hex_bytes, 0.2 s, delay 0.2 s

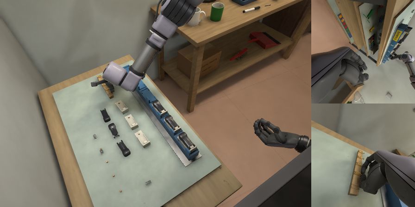R -249 683 641, -12 99 3, -30 -6 95, 0, tips 15 38 108, 21 54 109, 5 44 73, -11 40 66, -27 38 59. L 370 666 412, -60 -40 69, 51 -86 -6, 10, tips 15 -34 124, 22 -59 125, 5 -59 125, -12 -60 122, -31 -61 110. Base. Camera 707, -4 78 62, 100 5 0

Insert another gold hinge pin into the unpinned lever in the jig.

80480F75E800800800FFF80280C7F98017F17EF8008017DC8008007F17FF8007F1800800800800800800E67800800800800800800800800800800800800800800800800800800
